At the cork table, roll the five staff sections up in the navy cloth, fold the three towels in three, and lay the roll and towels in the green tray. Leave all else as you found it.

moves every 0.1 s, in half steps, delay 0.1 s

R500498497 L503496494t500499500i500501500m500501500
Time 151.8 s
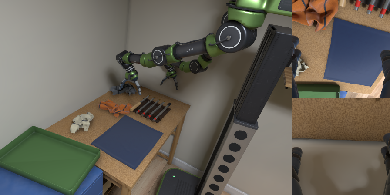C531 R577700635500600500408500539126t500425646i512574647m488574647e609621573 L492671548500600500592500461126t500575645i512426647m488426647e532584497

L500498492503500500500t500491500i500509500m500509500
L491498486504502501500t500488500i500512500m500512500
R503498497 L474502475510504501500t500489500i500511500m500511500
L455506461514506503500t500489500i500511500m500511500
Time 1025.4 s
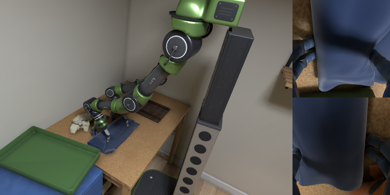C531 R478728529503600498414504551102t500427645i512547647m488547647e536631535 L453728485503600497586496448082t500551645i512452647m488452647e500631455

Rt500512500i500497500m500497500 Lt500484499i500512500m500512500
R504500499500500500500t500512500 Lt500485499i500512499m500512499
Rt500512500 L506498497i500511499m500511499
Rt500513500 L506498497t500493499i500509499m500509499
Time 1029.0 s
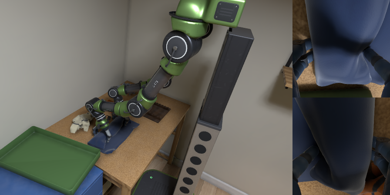C531 R479727528497600502414497551074t500454646i512544647m488545646e544635534 L454727484498600501586502449076t500546646i512454647m488454647e506635451

R518494490507500513500 L513494493507500513500
R520492489507500513500 L516494493509500514500i500501500
R518492490507500513500 L517494491509500514500i500502500
R518494490507500513500 L518494490507500513500m500501499
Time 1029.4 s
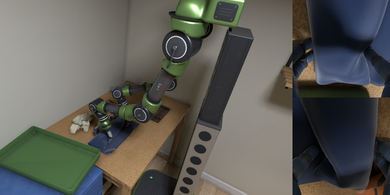C531 R482726527490599506415488551075t500454645i512546647m488546646e553638533 L456726483490599505585511449076t500546646i512453647m488453647e514638446

R518494490507500513500 L518494490507500513500
R518494490507500513500 L518494490507500513500m500501500
R518494490506500511500 L518494490507500510500
R518496490507500510500i500499499 L517494491507500510500
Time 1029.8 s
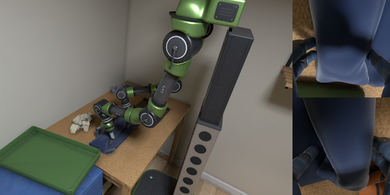C531 R485726525483598510416480550075t500454645i512546647m488546646e561640532 L459725482483598510584520450076t500546646i512454647m488454646e522641441

R518496490506500508500 L516494490506500508500
R516496490506500508500 L516496490506500508500
R516496490i500499500 L514496491504500507500
R513496493503500506500 L513496493503500506500
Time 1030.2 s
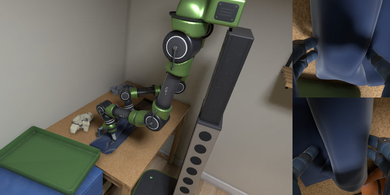C531 R487725524478597514417474549075t500454645i512546646m488546646e567641532 L461725480478597513583526450075t500546646i512454647m488454647e528642437

R510498496 L510498496
hold
hold
Ri500500501
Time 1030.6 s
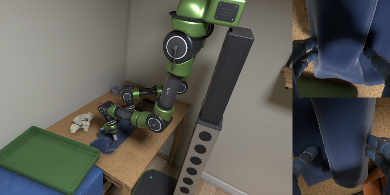C531 R488725523476596515418472549075t500454645i512546646m488546646e570642532 L462724480476596514582528451075t500546646i512454647m488454647e531642435

hold
hold
Ri500499500
hold
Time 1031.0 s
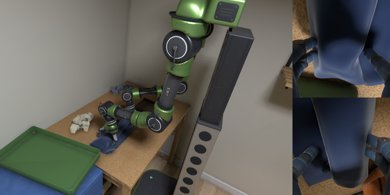C531 R488725523476596515418472549075t500454645i512546647m488546646e570642532 L462725480476596514582528451075t500546646i512454647m488454647e531642435

hold
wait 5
Ri500499499 L504498499
R506498497 L506498497
R510498496 L510498496
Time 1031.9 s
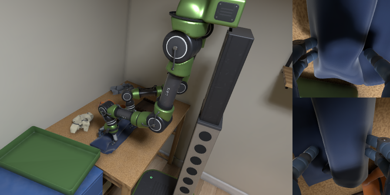C531 R488725523476596515418472549075t500454645i512545646m488546646e570642532 L463724479476596514582528451075t500546646i512454647m488454647e531642435

R514496491 L513496493
R517496491 L518496490
R520498489 L521496487
R523498489 L521498487
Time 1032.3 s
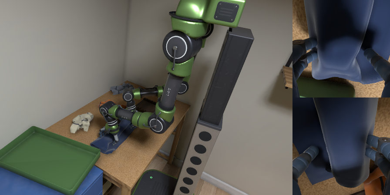C531 R491724522476596515417472549075t500454645i512546646m488546646e572642532 L465724478476596514582528451075t500546646i512454647m488454647e534642434

R521498487i500499501 L521498487
R521498487i500498501 L523500489
R523500489499500499500 L523498489
R523502489m500497500 L523500489499500499500
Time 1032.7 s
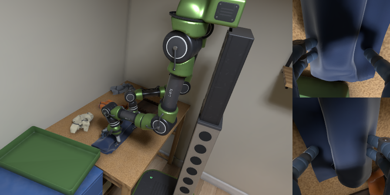C531 R494724520476596515418472549077t500454645i512547647m488547646e575642532 L468724476476596514582528451075t500546646i512454647m488454647e536642432

R523502489i500496500 L521500487
R520500489 L520500489
R518500490m500497500 L518500490
R516500493i500497500 L514500491
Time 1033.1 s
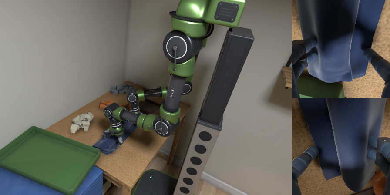C531 R497724518476596514417472549075t500454645i512546647m488547646e577642532 L471724474477596513583527450075t500546646i512454647m488454647e539642430

R511500494m500497501 L511500494
Ri500497500m500497501
Rm500497501
R501500499499500499500m500497500 L500498500
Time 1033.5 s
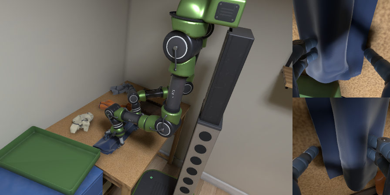C531 R498724517476596514417472549074t500454645i512545647m488546647e579642532 L473724473477596513583527450075t500546646i512454647m488454647e541642429

hold
hold
hold
R503500500
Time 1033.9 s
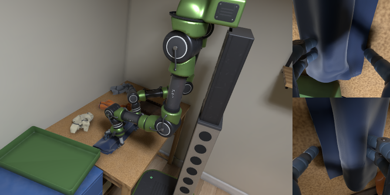C531 R498724517477596514417473549074t500454645i512545647m488545647e579642532 L473724473477596513583527450075t500546646i512454647m488454647e540642429

Ri500499500
R504500499 L504500499
R507500496 L507500496
R513500493 L513500493
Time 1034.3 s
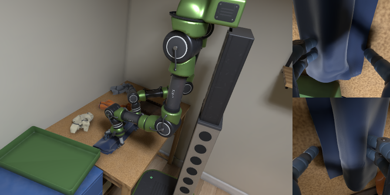C531 R499724517477596514417473549074t500454645i512545647m488545647e579642532 L473724473477596513583527450075t500546646i512454647m488454647e541642429

R517502491 L517498491
R521502490m500498500 L521498490
R524502487i500499500m500498500 L524500487499500499500
R525500486i500499500 L523500486
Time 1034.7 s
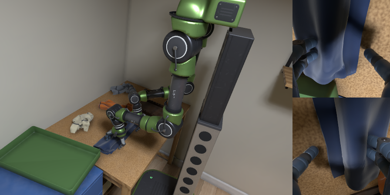C531 R501724516477596514417473549075t500454645i512546647m488546647e581642533 L475724472477596513583527450075t500546646i512454647m488454647e543642428

R525502486 L523500486
R525502486500500497500 L525500486
R527504484499500496500 L525500486m500501500
R527504484m500495500 L524500487500500497500
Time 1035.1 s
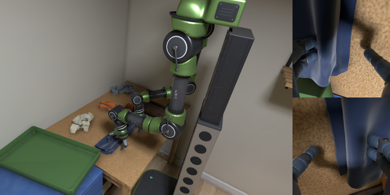C531 R505724513477596514417473549077t500454645i512547646m488548646e583642533 L479724470477597513583526450075t500546646i512454647m488454647e546642425

R527504487i500496500m500494500 L523500486
R525506489497500497500 L521500487
R518504490497500497500i500496501m500495501 L518500490499500499500
R513502493 L513500493m500502500
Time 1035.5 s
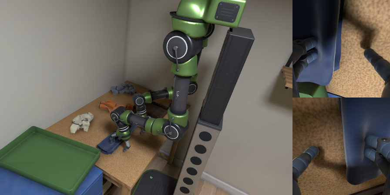C531 R509724511478597514417474550073t500454645i512545646m488544646e586642534 L483724467478597513583525450075t500546646i512455647m488454647e549641423

R508500494 L508500494
R506500497i500499500 Lm500501500
Ri500500499m500499500
hold
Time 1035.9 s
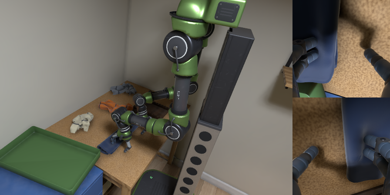C531 R510725510478597513417475550073t500454645i512544647m488543647e587642535 L484724466479597512583524450075t500546646i512455647m488455647e550641423

hold
R500494500i500501500m500499500 Lm500499500
R499484501m500499500 L501500501
R496470504499498501500m500500501
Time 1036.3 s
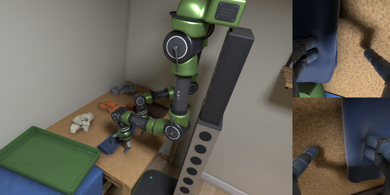C531 R510724510479597513417475550073t500454645i512545646m488544647e587642535 L484724466479597512583524450075t500546646i512455647m488454647e550641423

R494458509496498504500m500501500
R494454520490496513500 Lm500501500
R497456534485494521500
R504458552482490527500
